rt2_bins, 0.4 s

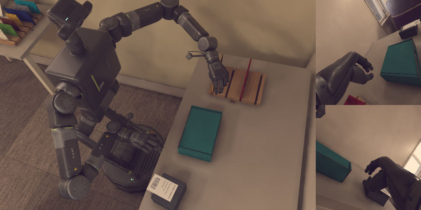R 374 -177 102, 77 -7 -63, 63 -5 77, 24, tips 15 28 124, 24 66 125, 6 67 125, -9 40 66, -21 39 59. L 554 157 173, 24 -34 -91, -54 73 -42, 7, tips 15 -34 125, 24 -55 126, 6 -57 126, -10 -40 66, -22 -39 59. Base. Camera 669 -573 1174, -30 47 -83, 93 36 -12

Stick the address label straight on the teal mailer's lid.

0 112 64 125 127 97 121 185 128 128 128 128 128 128 128 128 128 128 128 128 128 128 128 125 130 131 126 126 129 255 128 124 127 128 129 128 128 132 127 128 128 128 128 128 128 128 128 128
